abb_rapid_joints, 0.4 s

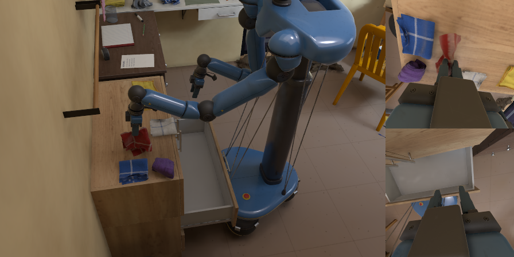R joints 15 -20 132 4 -99 -14, 343 -270 790, 24 1 -97, 0 -100 -1, 45. L joints -8 46 69 -1 -108 7, 695 137 936, 14 0 -99, 0 -100 0, 12. Torso joints 611. Base. Camera 643 1333 2124, -13 -70 -71, -98 17 1
T_ROB_R: MoveAbsJ [15.0,-20.1,132.4,4.0,-99.2,-14.0], vmax, fine, tool0;
T_ROB_R: g_MoveTo 44.7;
T_ROB_L: MoveAbsJ [-7.8,46.4,69.5,-1.3,-108.2,7.5], vmax, fine, tool0;
T_ROB_L: g_MoveTo 12.0;
Set_torso [610.8];
Set_base [0.0,0.0,0.0];

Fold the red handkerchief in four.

T_ROB_R: MoveAbsJ [15.0,-20.3,132.5,4.0,-99.1,-14.1], vmax, fine, tool0;
T_ROB_L: MoveAbsJ [-8.2,41.4,79.4,-1.7,-110.8,7.6], vmax, fine, tool0;
T_ROB_L: g_MoveTo 6.4;
Set_base [0.1,-0.1,0.0];
